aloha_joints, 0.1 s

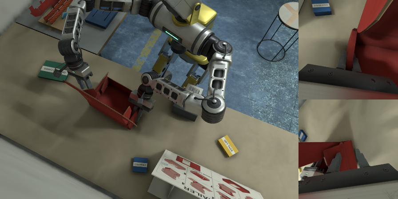R joints 112 36 -103 80 -64 72 -147, 543 -129 118, 16 35 -92, 18 -93 -32, 45. L joints 100 31 -104 120 -126 86 -76, 476 105 26, 63 13 -77, 20 -98 0, 13. Torso joints 227. Base. Camera 696 412 990, -31 -30 -90, -68 73 -1
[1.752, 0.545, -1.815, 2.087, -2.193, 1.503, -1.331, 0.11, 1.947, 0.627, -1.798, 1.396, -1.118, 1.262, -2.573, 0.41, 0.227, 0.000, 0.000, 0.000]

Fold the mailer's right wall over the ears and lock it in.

[1.737, 0.531, -1.830, 2.076, -2.217, 1.497, -1.320, 0.00, 1.941, 0.606, -1.794, 1.401, -1.117, 1.249, -2.552, 0.42, 0.226, 0.000, 0.000, 0.000]
